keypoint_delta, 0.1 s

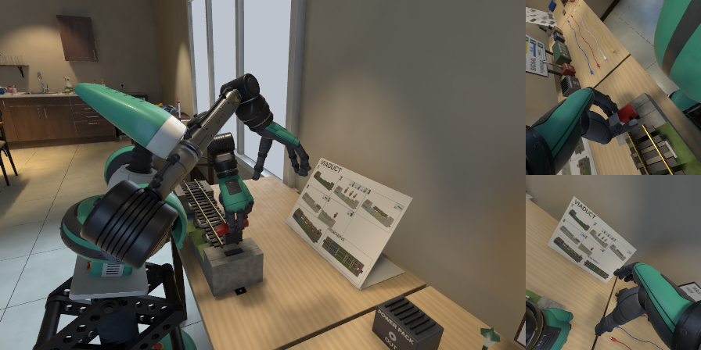R 42 238 666, 0 100 0, 90 0 43, 96, tips 15 -12 123, 21 106 124, 4 106 125, -13 107 122, -28 104 102. L -77 402 695, -2 96 29, -45 -27 85, 15, tips 15 -32 124, 23 -62 125, 7 -62 125, -10 -43 56, -22 -42 51. Base. Camera 594, 1 35 94, 100 -2 0

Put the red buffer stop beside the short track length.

R499500500501500500501499500 L498517493511503490496495514t501483494i499508497m499507497r500501500l500500500
